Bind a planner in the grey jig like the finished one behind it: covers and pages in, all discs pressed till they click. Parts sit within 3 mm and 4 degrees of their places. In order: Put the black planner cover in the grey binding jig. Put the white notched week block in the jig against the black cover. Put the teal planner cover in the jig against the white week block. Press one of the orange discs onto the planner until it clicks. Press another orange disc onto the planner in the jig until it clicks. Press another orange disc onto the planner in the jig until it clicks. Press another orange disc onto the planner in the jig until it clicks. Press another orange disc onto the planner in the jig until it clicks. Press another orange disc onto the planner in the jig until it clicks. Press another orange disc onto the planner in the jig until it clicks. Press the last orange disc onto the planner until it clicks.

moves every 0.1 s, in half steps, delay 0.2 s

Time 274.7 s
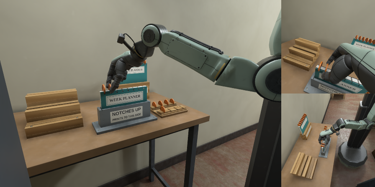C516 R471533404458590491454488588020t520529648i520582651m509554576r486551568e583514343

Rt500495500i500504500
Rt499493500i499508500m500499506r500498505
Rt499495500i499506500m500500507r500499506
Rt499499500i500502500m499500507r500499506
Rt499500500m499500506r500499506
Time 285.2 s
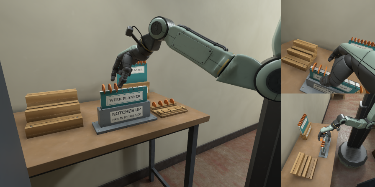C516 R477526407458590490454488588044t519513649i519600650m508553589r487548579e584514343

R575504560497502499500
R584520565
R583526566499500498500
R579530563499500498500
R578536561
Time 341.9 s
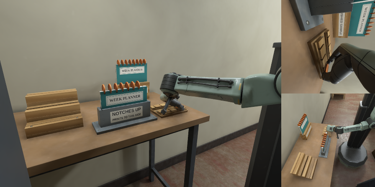C516 R549569441566564540450497587019t520529648i520582650m508552588r487548579e592515337

Rm500500496r500500497
Rm500500496r500500497
Rm500500496r500501497
R500492500
R500474500m500500497r500501497
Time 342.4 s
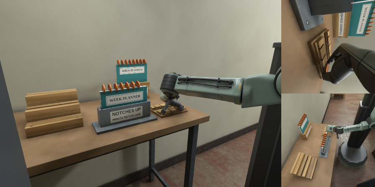C516 R549569441566564540450497587018t519530648i520581650m508553581r487548573e592515337

R496452497498500505500
R490434494495500512500t501510498m500501498r500501498
R482434491489500519500
R475450490487500527500m500501499r500502499
R470464489484500530500
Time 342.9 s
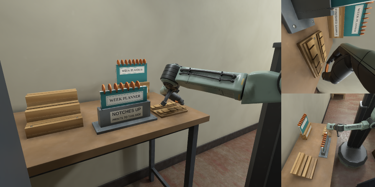C516 R548559441562568539450496587018t519530648i520581650m508553577r487550569e594515336

R470468489482498531500
R470466489483498533500
R471466488483500533500
R470468486483500533500
R470468489483500533500
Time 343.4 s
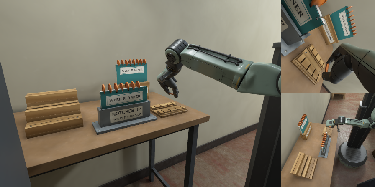C516 R539549437539588528450495587019t519530648i520581650m508554576r487552568e593515336

R470468489482500531500
R471468488481498534500
R471468488481498534500
R471470488483500533500
R471470488483500533500
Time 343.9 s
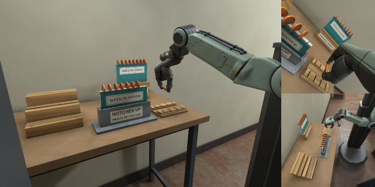C516 R529540433509599513451493587019t519530648i520581650m508554576r487552568e592515337

R471472488483498533500
R471472488483498533500
R471472488483498533500
R470472489483498533500
R470474489481500534500
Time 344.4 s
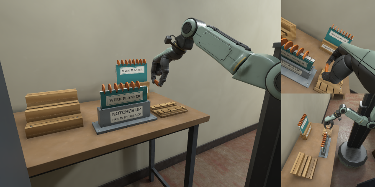C516 R519532428478597497453492588019t519530648i520581650m508554576r487552568e591515339

R470474489480500532500
R471474488483498533500
R471486488486498530500
R474510488488500524500
R479528490490500516500
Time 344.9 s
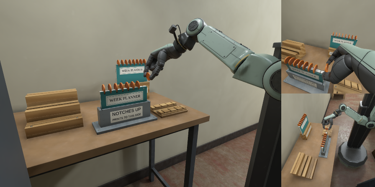C516 R510524424449584481454492588019t519530648i520581650m508554576r487552568e591515340

R488532495
R495524498
hold
hold
R502500499
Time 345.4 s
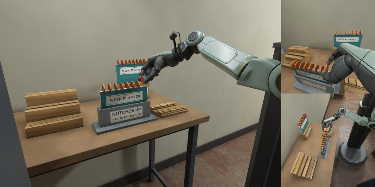C516 R504529422439575475454493589019t519530648i520581650m508554576r487552568e592515337

hold
R500504500
R500510500501502502500
R500514500
R499516498
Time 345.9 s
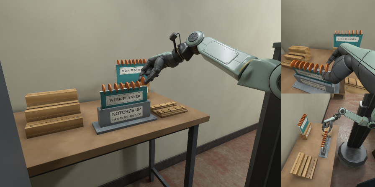C516 R505529422439575475455493589019t519530648i520581650m508554576r487552568e592515337

R499516498
R502514499
R502510499
hold
hold
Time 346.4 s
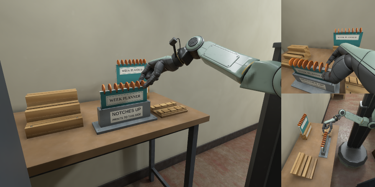C516 R505533422438575476455492589019t520530648i520581650m508554576r487552568e593515335

hold
R500506500t501516497i503484496
R500508500t502524494i504476493
R502510499t501524493i504475492
R501512497t500524493i503474492
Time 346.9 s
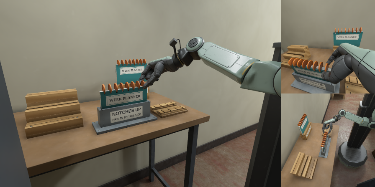C516 R505534422438575476455492589018t521531648i521581650m508554576r487552568e593515335

R499512498i504474492
hold
hold
R499504498t499518495i503480494
R497498499t499506499i500493499
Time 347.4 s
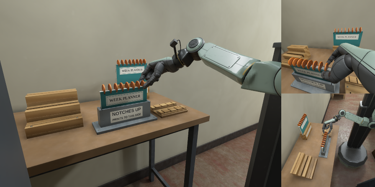C516 R505534422438575476456491589017t522531648i521581650m508554576r487552568e593515335

R497496499t500499500i499500500
Ri500501500
R500500500t501500500i500501500
Rt501500500
Rt501498500i500502500
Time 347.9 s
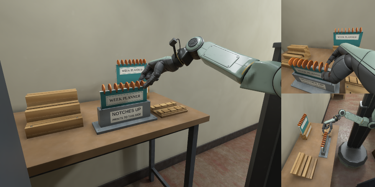C516 R504534422438575476455492589020t522529649i520583650m508554576r487552568e593515335

Rt501497500
Rt500498500
Rt498499500i499501500m500499505r500498504
Rm500498508r500497507
Rt497500500m500498509r500497508
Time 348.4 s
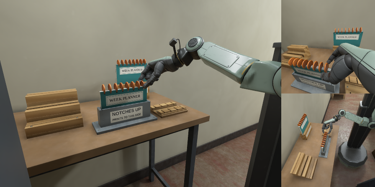C516 R504534422438575476455492589024t523527649i520585650m508554576r487552568e593515335

Rm500500504r500499507
Rm500500503
Rm500500503r500500503
Rm500500503
Rm500501502
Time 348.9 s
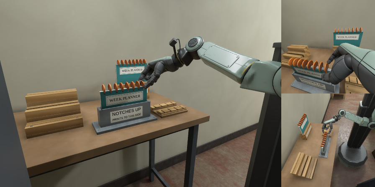C516 R504534422438575476455492589023t520526649i520586650m508551586r487548579e593515335

R500500500501500497500m500501502
R497496499506500486500
R495490498512500474500
R494488496514502470500
R495488498515502472500
R497492499509500482500
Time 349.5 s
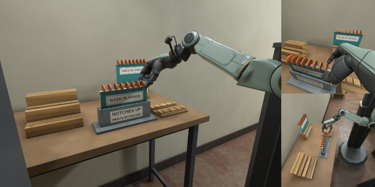C516 R504533422449584481455493589024t519526649i520586650m508552589r487548580e592515337

hold
hold
R495498498505500488500
R491498496510500479500
R492498497508500485500
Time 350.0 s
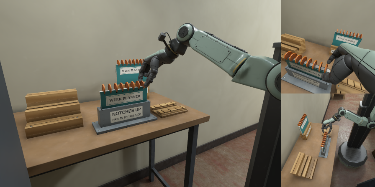C516 R504532422459590486454493589024t519526649i520586650m508552589r487548580e591515339

hold
hold
hold
hold
Rt500502500i500496500
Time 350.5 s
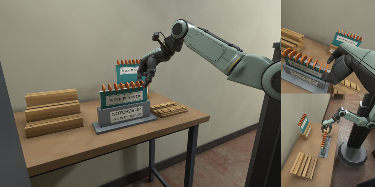C516 R503532422467594490454493588024t519526649i520586650m508552589r487548580e589515341

Rt500505500i501493500
Ri501493500
Rt500504500
Ri500495499
Rt501506499i501492498m500500497r500500497
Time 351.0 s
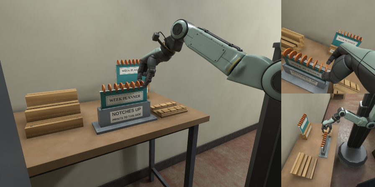C516 R503532422467594490454493588019t520529649i520582651m508552589r487548580e589515341

Rt501510498i502488497m500500496r500500496
hold
Rt500512497i501488497m500500496r500500496
Rm500500496
Rm500500496r500500497
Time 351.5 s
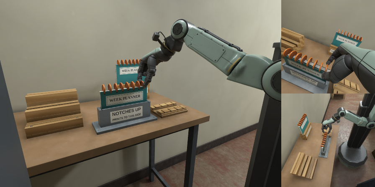C516 R503532422467594490454493588017t520530649i521580650m508552585r487548576e589515341

R500500500499500503500t501511498m500500496r500501497
R505502502495500512500
R509502504489500519500m500500496r500501497
R506504504491500513500
R502506499498500505500m500501497r500501498
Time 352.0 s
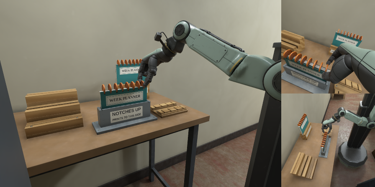C516 R504532422462592488454493589017t519530649i520580650m508553579r487549571e590515340

hold
Rm500501499r500502498
hold
R500504500
Rt501514497i502486497
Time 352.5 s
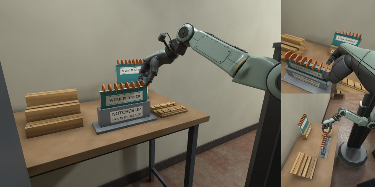C516 R504532422458590486455492589018t520530649i520580650m508554576r487551568e591515339

R499506498t502522494i503478494m500500501r500500501
R499510498t502526492i504474491
R499516498t502526492
R501520497
R501520497m500500499r500500499
